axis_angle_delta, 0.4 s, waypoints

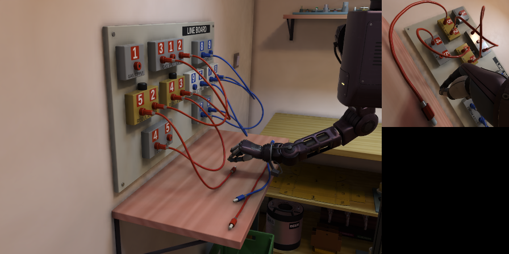R 417 -220 56, 76 -23 -61, 65 20 73, 0, tips 12 36 104, 14 44 106, 5 36 58, -8 33 52, -17 33 47. Base. Camera 298 962 547, 21 -93 -30, -98 -22 0

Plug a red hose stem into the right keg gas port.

position: -0.7 -0.5 -1.5; rotation: -0.19 0.65 -0.74 23.2; gripper: 1.3; thumb: 0.1 -1.4 0.0; index: -0.1 1.3 0.0; middle: 0.0 0.0 0.4; ring: 0.0 0.0 0.3; little: 0.0 0.0 0.1
base: 0.0 0.0 0.0
